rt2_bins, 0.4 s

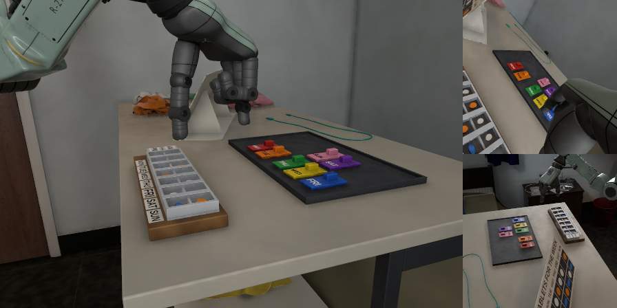R 528 -271 137, 0 0 -100, 86 51 0, 70, tips 20 -5 149, 20 115 150, 8 53 90, -14 48 80. Base. Camera 448 -745 230, 20 94 -29, 98 -22 -3

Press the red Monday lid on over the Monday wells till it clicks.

0 163 182 123 127 127 109 155 128 139 128 128 117 128 128 128 128 128 128 128 128 128 128
